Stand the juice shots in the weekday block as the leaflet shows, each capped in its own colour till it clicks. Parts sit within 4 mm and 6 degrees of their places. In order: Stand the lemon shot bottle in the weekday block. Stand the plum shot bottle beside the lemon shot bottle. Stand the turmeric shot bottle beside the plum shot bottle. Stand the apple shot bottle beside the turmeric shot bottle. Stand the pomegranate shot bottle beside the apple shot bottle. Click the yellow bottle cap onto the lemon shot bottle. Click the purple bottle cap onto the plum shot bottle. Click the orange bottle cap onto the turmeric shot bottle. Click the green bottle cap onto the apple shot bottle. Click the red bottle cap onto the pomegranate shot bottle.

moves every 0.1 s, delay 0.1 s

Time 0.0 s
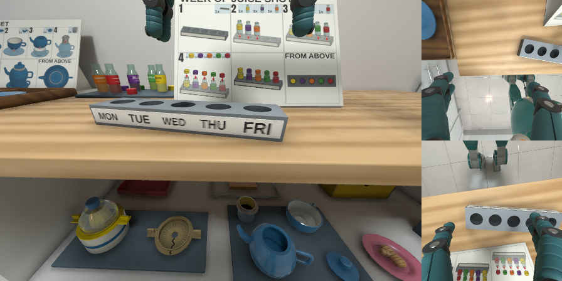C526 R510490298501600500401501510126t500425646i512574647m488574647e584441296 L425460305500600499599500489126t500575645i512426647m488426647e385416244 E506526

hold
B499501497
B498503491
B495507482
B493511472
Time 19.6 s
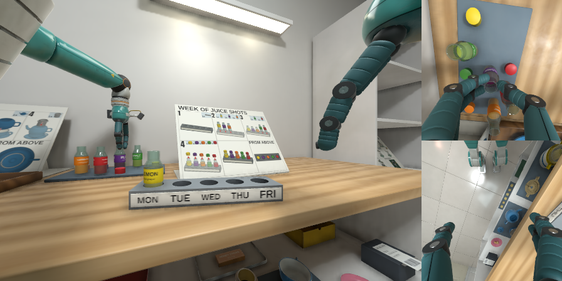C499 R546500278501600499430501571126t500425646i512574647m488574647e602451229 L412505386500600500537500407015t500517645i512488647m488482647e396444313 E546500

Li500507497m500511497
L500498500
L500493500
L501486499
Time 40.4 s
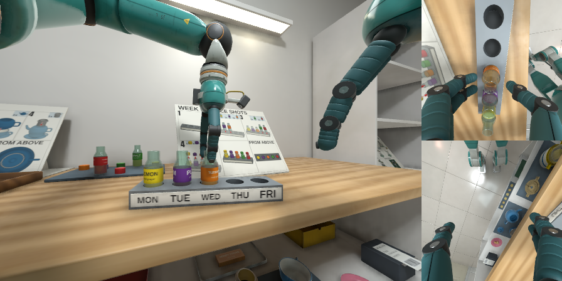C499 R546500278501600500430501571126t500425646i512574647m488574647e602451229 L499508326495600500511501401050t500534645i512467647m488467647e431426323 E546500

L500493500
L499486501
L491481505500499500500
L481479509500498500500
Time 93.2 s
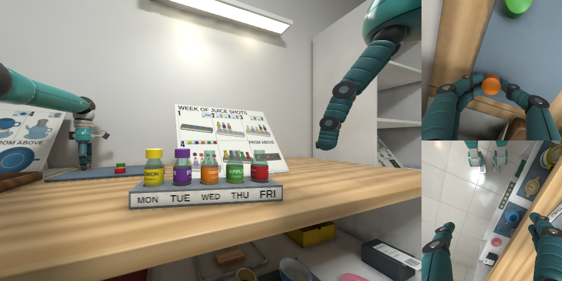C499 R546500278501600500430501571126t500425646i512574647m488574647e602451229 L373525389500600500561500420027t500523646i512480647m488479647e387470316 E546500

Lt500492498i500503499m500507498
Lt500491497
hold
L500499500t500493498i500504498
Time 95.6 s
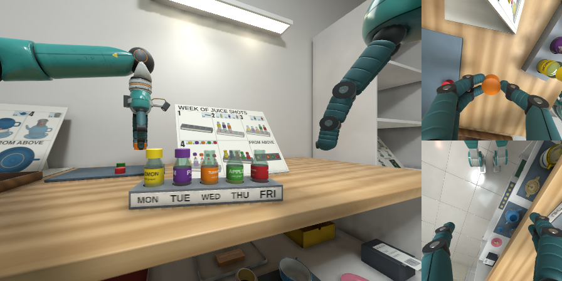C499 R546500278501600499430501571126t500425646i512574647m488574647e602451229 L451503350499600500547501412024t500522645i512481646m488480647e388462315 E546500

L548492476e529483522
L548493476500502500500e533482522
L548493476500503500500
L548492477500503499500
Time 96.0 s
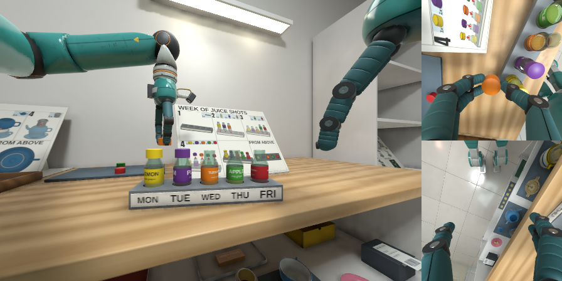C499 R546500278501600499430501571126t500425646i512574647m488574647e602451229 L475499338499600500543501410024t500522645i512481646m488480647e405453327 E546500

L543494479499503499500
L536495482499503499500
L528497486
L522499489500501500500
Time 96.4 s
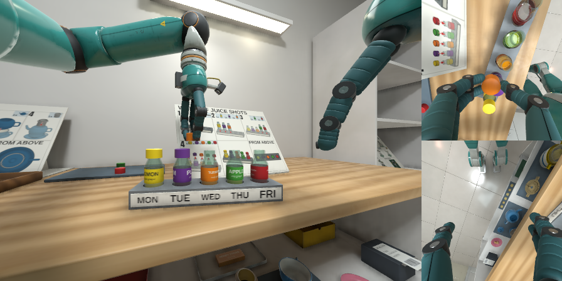C499 R546500278501600499430501571126t500425646i512574647m488574647e601451229 L491497331500600500539500408024t500521645i512481646m488480647e417448332 E546500

L515500492500501500500
L510501495
L505501498
L502501500
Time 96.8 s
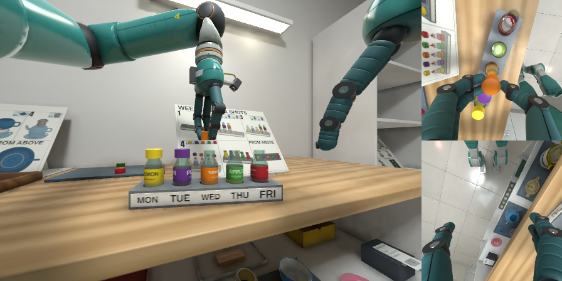C499 R546500278501600499430501571126t500425646i512574647m488574647e601451229 L498497327500600500538500408024t500521645i512481646m488480647e425445334 E546500

hold
hold
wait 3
L499504500t500483493i500512496m500514495
L499508500t500472487i500520492m500522491
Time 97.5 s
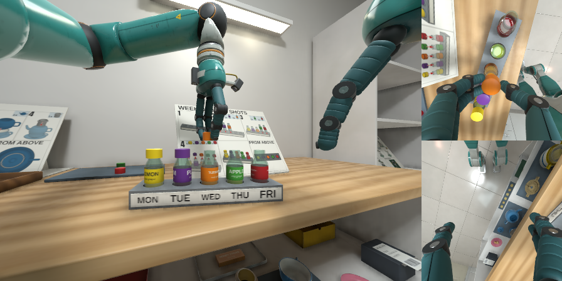C499 R546500278501600500430501571126t500425646i512574647m488574647e602451229 L499497327500600500538500408024t500521645i512481646m488480647e425445334 E546500

L499511500501500499500t500468483i500524490m500527489
L499511500m500527488
L499510500
L500508500i500524490m500528488
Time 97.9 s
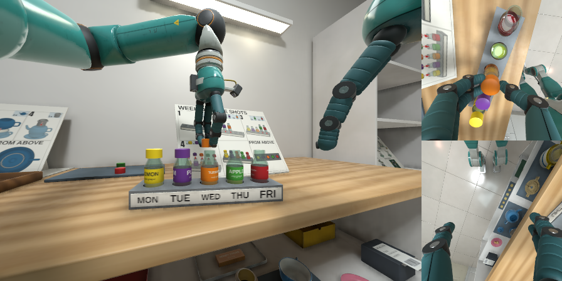C499 R546500278501600500430501571126t500425646i512574647m488574647e602451229 L498501327501600500538500408022t500519644i512481646m488480647e424446334 E546500

L500507500
L500507500
L500507500
L500507500
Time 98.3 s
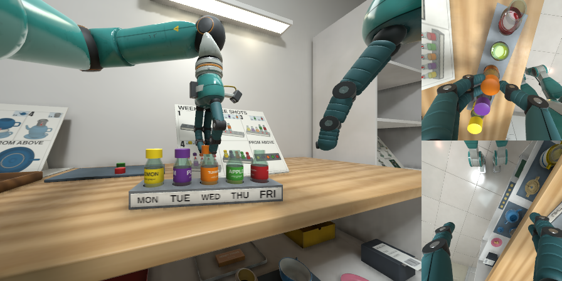C499 R546500278501600500430501571126t500425646i512574647m488574647e602451229 L498504327501600500538500408022t500519644i512481646m488480647e424447334 E546500

L500507500
L500507500
L499507501
L499506501
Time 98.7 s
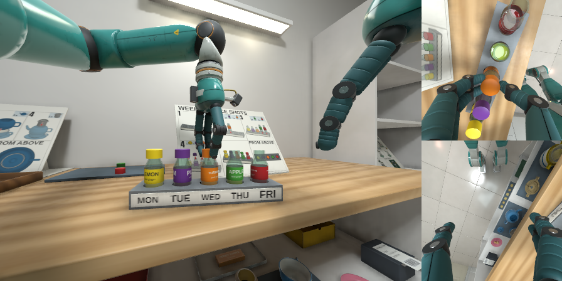C499 R546500278501600500430501571126t500425646i512574647m488574647e602451229 L499506327501600501538500408022t500519644i512481646m488480646e424447334 E546500

L499504501
L499500500
L499497500
L500495500
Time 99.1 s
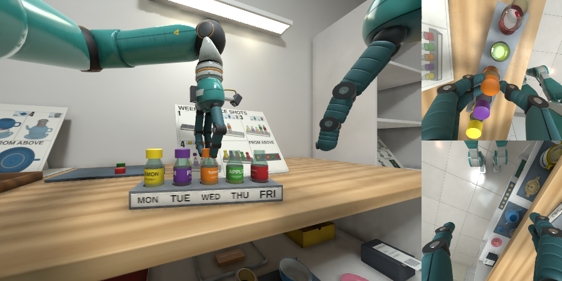C499 R546500278501600499430501571126t500425646i512574647m488574647e602451229 L498506327501600501538501408022t500519644i512481646m488480647e424447334 E546500

L500495500
L500496500
hold
L501499500
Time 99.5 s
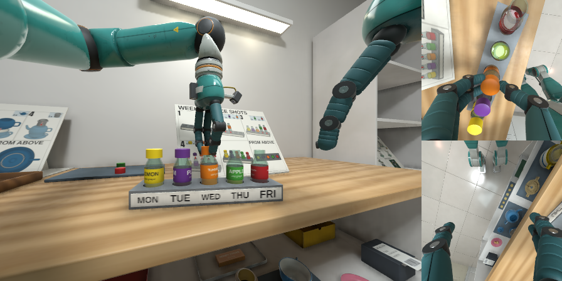C499 R546500278501600500430501571126t500425646i512574647m488574647e602451229 L498504327501600501538500408022t500519644i512481646m488480647e424447334 E546500

hold
hold
hold
L500503500t500484494i500513496m500515495
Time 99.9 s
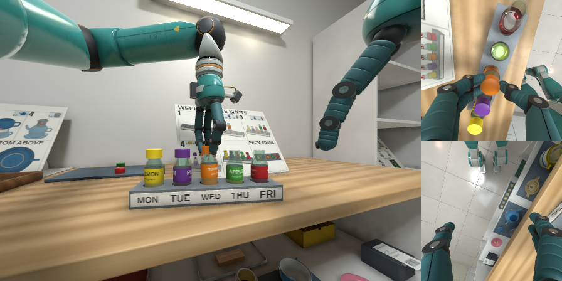C499 R546500278501600500430501571126t500425646i512574647m488574647e602451229 L498504327501600501538500408022t500519644i512481646m488480647e424446334 E546500

L500506500t500499500i500501500m500501500
L500505500t500501500i500499500m500499500
L500502500t500502500i500498500m500497500
Lt500503500i500497500m500496500
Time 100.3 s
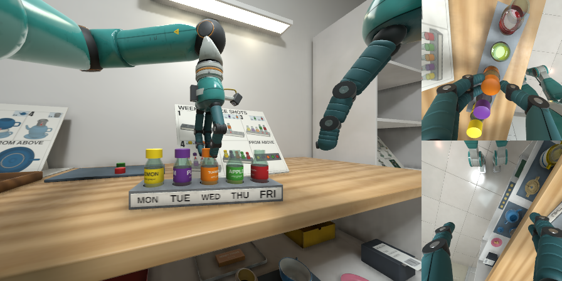C499 R546500278501600500430501571126t500425646i512574647m488574647e602451229 L498506327501600501538500408025t500522645i512480647m488479647e424447334 E546500

Lt500508500i500491500m500492500
Lt500518500i500483500m500484500
Lt500515500
hold
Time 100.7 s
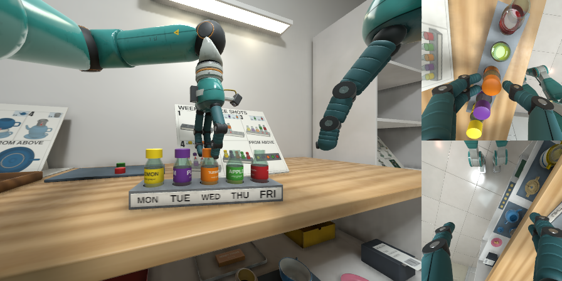C499 R546500278501600499430501571126t500425646i512574647m488574647e602451229 L498506327501600501538500408050t500534645i512468647m488467647e424447334 E546500

hold
L500494500
L498486500
L490482504
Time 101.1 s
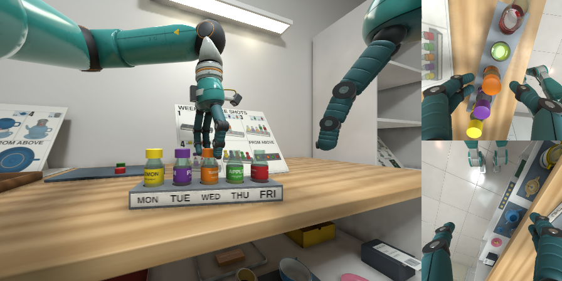C499 R546500278501600499430501571126t500425646i512574647m488574647e602451229 L498505327501600500538500408061t500540645i512462647m488461647e424447334 E546500

L479482508
L465488514
L455494518
L450500520
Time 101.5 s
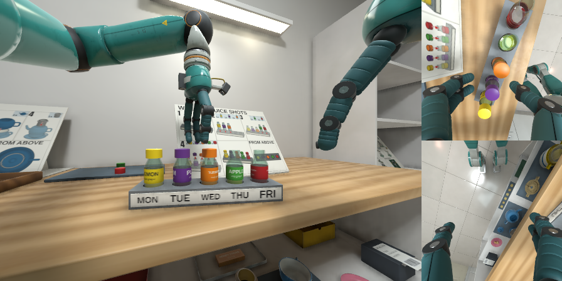C499 R546500278501600500430501571126t500425646i512574647m488574647e602451229 L487498332501600500538500408062t500540645i512462647m488461647e410451329 E546500

L450503520500501501500e460518479
L451505520e463515476
L451506520500500501500
L452507521
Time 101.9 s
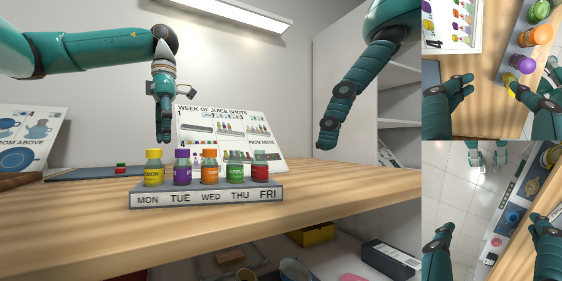C499 R546500278501600500430501571126t500425646i512574647m488574647e602451229 L465499340501600500538500407062t500540645i512462647m488461647e393459319 E546500

L453507524
L454508527
L456508529e486507484
L459508532500500501500
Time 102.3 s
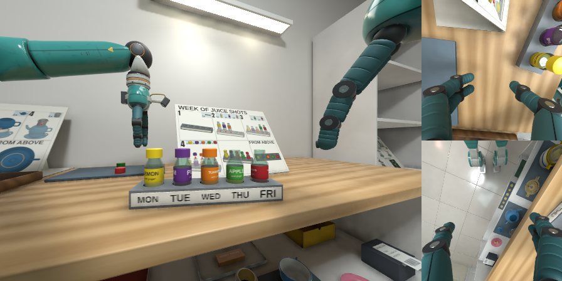C499 R546500278501600500430501571126t500425646i512574647m488574647e602451229 L446502349501600500538500407062t500540645i512462647m488461647e385465312 E546500

L461507536
L464508539
L466508540
L468507542
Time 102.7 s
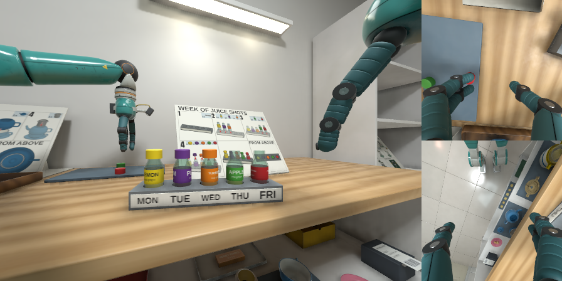C499 R546500278501600500430501571126t500425646i512574647m488574647e602451229 L427506367500600499538499407062t500540645i512462647m488461647e384466310 E546500

L469507544e512491513
L470507544
L471508543
L475507539
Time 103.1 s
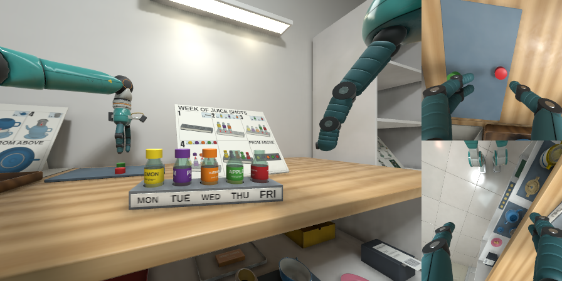C499 R546500278501600500430501571126t500425646i512574647m488574647e602451229 L414509383500600499538499407062t500540645i512462647m488461647e388463315 E546500

L478507533
L483506527
L488505521
L492504514
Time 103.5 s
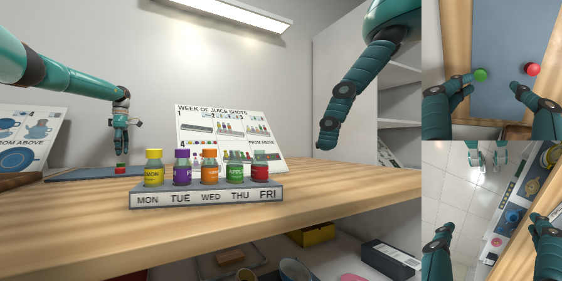C499 R546500278501600500430501571126t500425646i512574647m488574647e602451229 L404512397500600499538499407062t500540645i512462647m488461647e398460324 E546500

L495503509
L497502505
L499501502
hold
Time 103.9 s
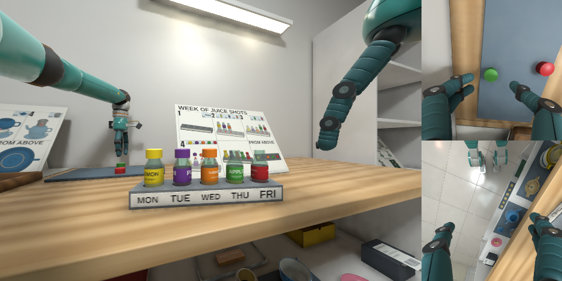C499 R546500278501600500430501571126t500425646i512574647m488574647e602451229 L401514401500600500538500407062t500540645i512462647m488461647e403458327 E546500

hold
hold
L500505500t500495500i500505500m500505499
L500510500
L500513500t500495500i500505500m500505500
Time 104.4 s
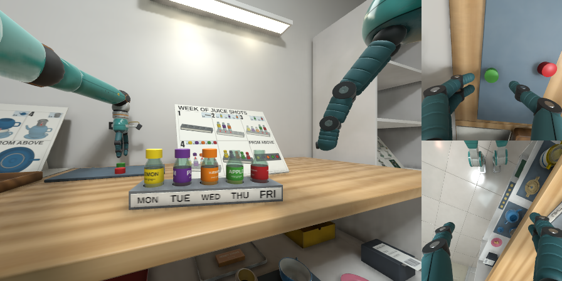C499 R546500278501600500430501571126t500425646i512574647m488574647e602451229 L401516402499600500538500407055t500537645i512465647m488464646e403458327 E546500

L500515500t500495500i500505500m500505500
L500516499t500495500i500505500m500505500
L500515500500500499500t500496500i500505500m500505500
L500512500t500496500i500505500m500505500
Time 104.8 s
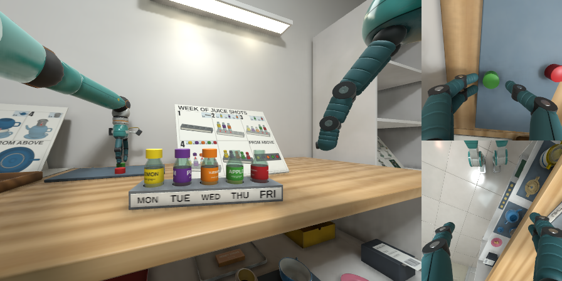C499 R546500278501600500430501571126t500425646i512574647m488574647e602451229 L401523401500600500538500407045t500531645i512470647m488470646e402459327 E546500

L500508500t500496500i500505500m500505500
L500506500t500496500i500505500m500504500
L500504500t500496500i500505500m500504500
Lt500496500i500505500m500504500
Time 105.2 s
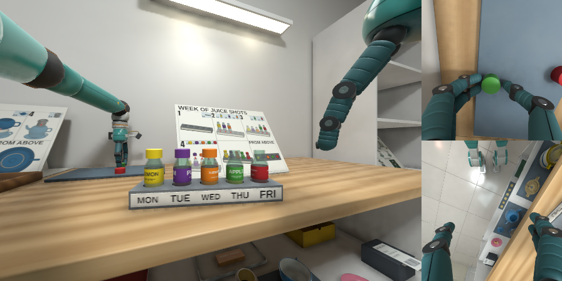C499 R546500278501600500430501571126t500425646i512574647m488574647e602451229 L401525401500600500538500407034t500527645i512476647m488475646e403459327 E546500

Lt500496500i500505500m500504500
Lt500496500i500505500m500504500
Lt500496500i500505500m500504500
Lt500501500i500501500m500504500
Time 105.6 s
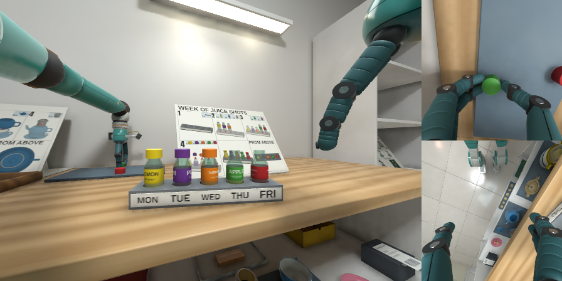C499 R546500278501600500430501571126t500425646i512574647m488574647e602451229 L401525401500600500538500407027t500523645i512480647m488479646e403459327 E546500

Lt500499500i500502500m500501500
Lt500495498i500504498m500502499
Lt500491498i500506498m500504499
L500499500t500493498i500504498m500503499
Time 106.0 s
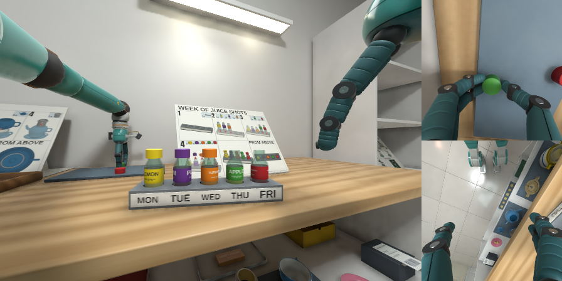C499 R546500278501600500430501571126t500425646i512574647m488574647e602451229 L401525401500600500538500407026t500523645i512481647m488480646e403459327 E546500

L500493500i500505499m500504499
L502487498
L508483491t500494498
L515481483499501500500
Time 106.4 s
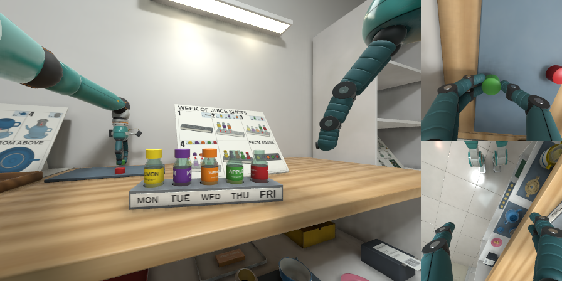C499 R546500278501600499430501571126t500425646i512574647m488574647e602451229 L402522401500600500538500407025t500522645i512481647m488480646e402459327 E546500

L524481473499502500500e477504481
L531483466500503500500t500493498i500506498m500505498e475504477
L533486462500503501500t500492498i500507498m500506498
L534488461499503500500
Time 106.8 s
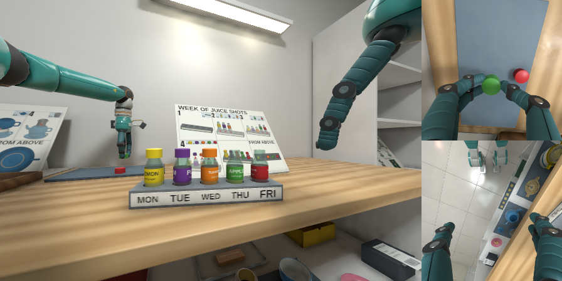C499 R546500278501600499430501571126t500425646i512574647m488574647e602451229 L415513386499600501534501406024t500522645i512481647m488480646e390462317 E546500

L535491460499503500500
L536492460499503499500
L538492461499503499500
L538493462499503500500e499497498
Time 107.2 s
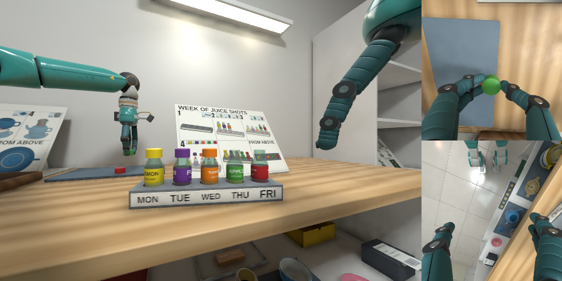C499 R546500278501600499430501571126t500425646i512574647m488574647e602451229 L428509372500600501531501405024t500522645i512481647m488480646e386464312 E546500

L540493464499503500500
L542493465498503499500
L543492468498503499500
L544492471499503500500
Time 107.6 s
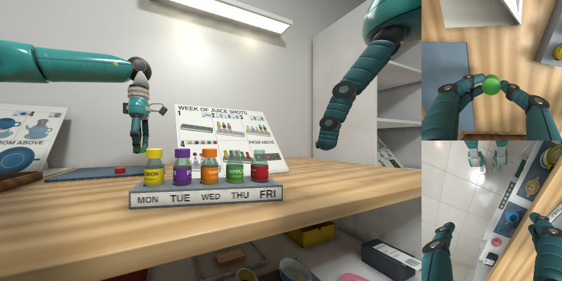C499 R546500278501600499430501571126t500425646i512574647m488574647e602451229 L448505355499600501526501403024t500522645i512481647m488480646e388463315 E546500

L546492474499503500500
L547493476499503499500
L548493478499503499500
L549492480499503500500
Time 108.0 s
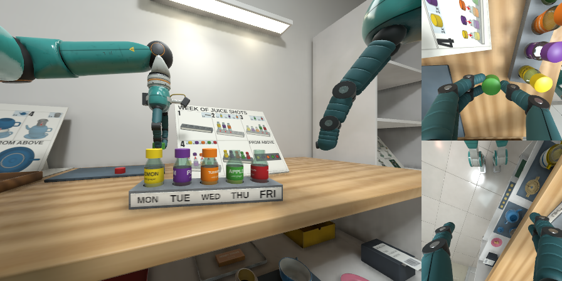C499 R546500278501600499430501571126t500425646i512574647m488574647e602451229 L466502345499600500522500402024t500522645i512481647m488480646e395459321 E546500

L550492482500503500500
L550493483500503499500
L550493483500503499500
L549493484500503500500
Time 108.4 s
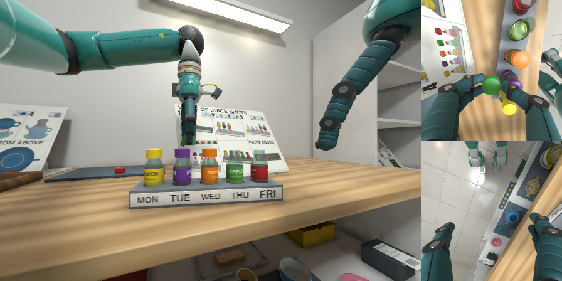C499 R546500278501600499430501571126t500425646i512574647m488574647e602451229 L491499336499600500517500401024t500522645i512481647m488480646e417448332 E546500

L544494486e542487510
L538495488500502499500
L529497490
L523498492500502499500
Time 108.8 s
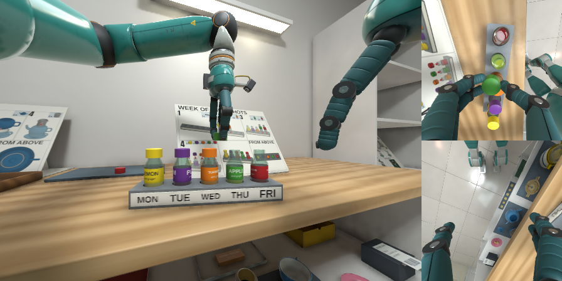C501 R546501279501600499430501572126t500425646i512574647m488574647e601452230 L507497333499600500514500401024t500522645i512481647m488480646e431445336 E546500

L516500495
L510501497
L504501499
L501501499
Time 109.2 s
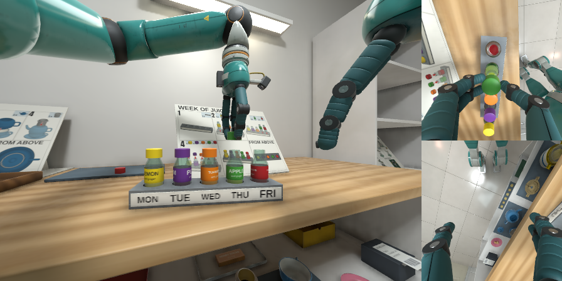C501 R546501279501600499430501572126t500425646i512574647m488574647e601451230 L513497330500600500512500401024t500522645i512481647m488480646e439442337 E546500

L500501500
L500501500
hold
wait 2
L500503500500500499500t500484494i500513495m500512496
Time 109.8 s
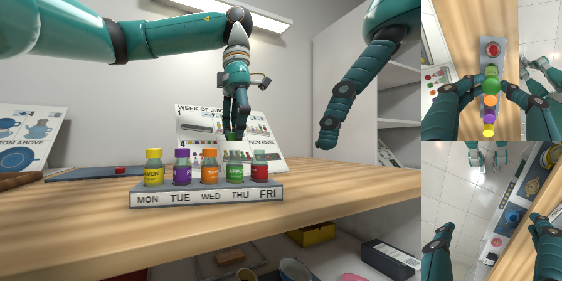C501 R546501279501600500430501572126t500425646i512574647m488574647e601452230 L513498330500600500512500401024t500522645i512481647m488480646e439442337 E546500

L499507500t500473487i500521491m500520492
L499510500501500499500t500469483i500526488m500525489
L499511500t500469484
L500509500500500499500m500526489
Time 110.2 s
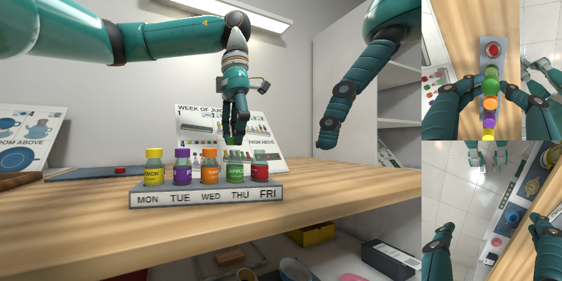C501 R546501279501600499430501572126t500425646i512574647m488574647e601452230 L513501330501600501512501401022t500520644i512482646m488480646e438443337 E546500

L500507500
L500507500
L500508500
L500508500
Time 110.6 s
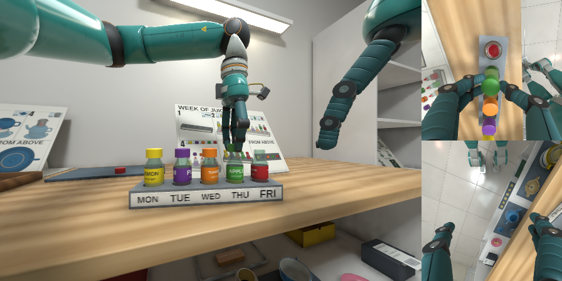C501 R546501279501600500430501572126t500425646i512574647m488574647e601452230 L513504330502600501512500401022t500520644i512482646m488480646e438444337 E546500

L500507501
L500506501
L500507500
hold
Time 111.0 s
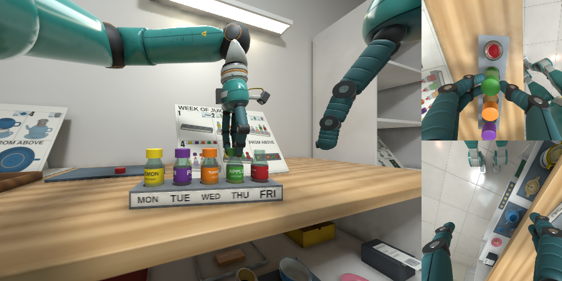C499 R546500278501600500430501571126t500425646i512574647m488574647e602451229 L513506329502600501513501401022t500520644i512482646m488480646e438444336 E546500

hold
L499503501
L499500500
L500497500
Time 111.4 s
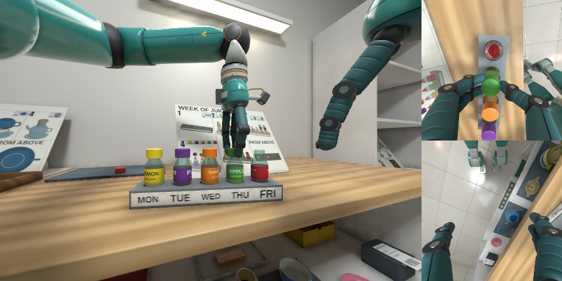C499 R546500278501600500430501571126t500425646i512574647m488574647e602451229 L513506329502600501513501401022t500520644i512482646m488480646e438444336 E546500

L500494500e500502501
L500494500
hold
hold
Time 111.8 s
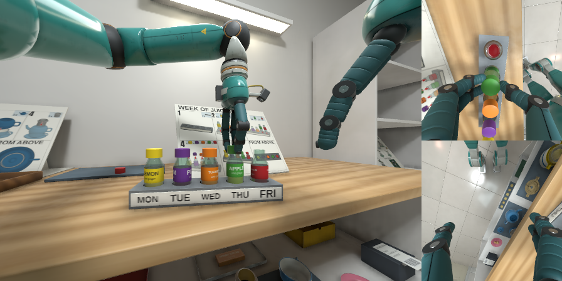C501 R546501279501600499430501572126t500425646i512574647m488574647e601451230 L513505330502600501512500401022t500520644i512482646m488480646e438445338 E546500

L500499500
hold
hold
hold
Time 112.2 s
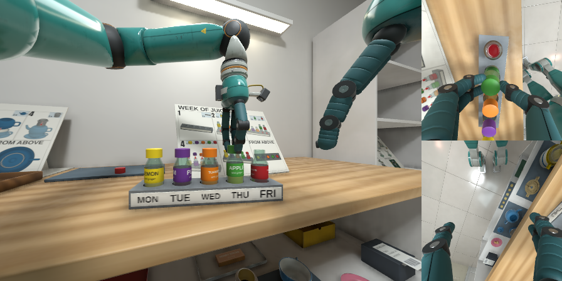C501 R546501279501600500430501572126t500425646i512574647m488574647e601451230 L513505330502600501512500401022t500520644i512482646m488480646e438445338 E546500

L500503500t500484494i500513496m500514496
L500506500t500501500i500501500m500501500
L500505500t500502500i500499500m500499500
L500502500t500502500i500498500m500498500
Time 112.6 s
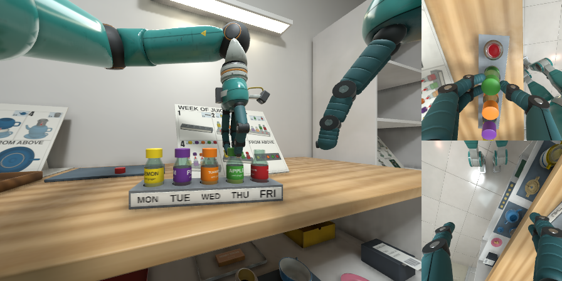C501 R546501279501600500430501572126t500425646i512574647m488574647e601451230 L513506330502600501512500401026t500523645i512481647m488479646e438445338 E546500

Lt500502500i500496500m500496500
Lt500507500i500490500m500492500
Lt500518500i500481500m500484500
Li500484500
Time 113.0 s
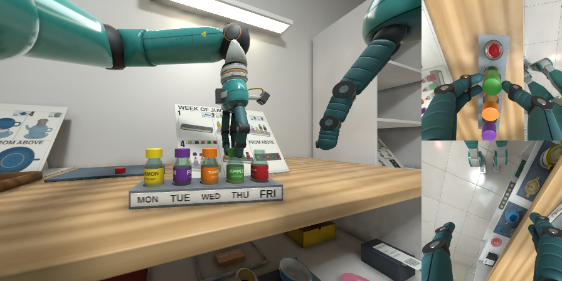C501 R546501279501600499430501572126t500425646i512574647m488574647e601452230 L513507330502600501512500401037t500528645i512474647m488473646e438445338 E546500

Lt500509501
hold
L500499500m500498500
L500493500
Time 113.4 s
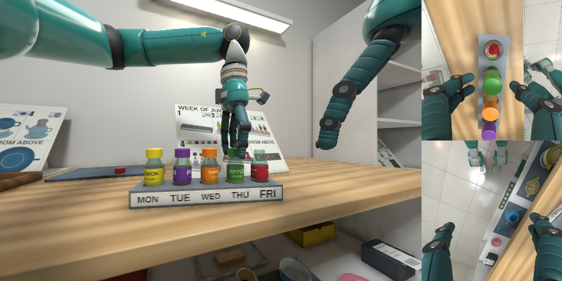C501 R546501279501600499430501572126t500425646i512574647m488574647e601452230 L513507330502600501512500401061t500540646i512461647m488462646e438445338 E546500

L499486500
L495478503
L487473506
L473475512
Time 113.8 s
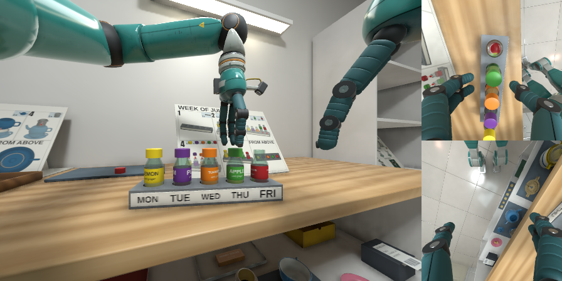C501 R546501279501600500430501572126t500425646i512574647m488574647e601451230 L510498332502600501512500401062t500540646i512461647m488461646e435444337 E546500

L461481519
L454489523500500501500
L452496524
L452501523
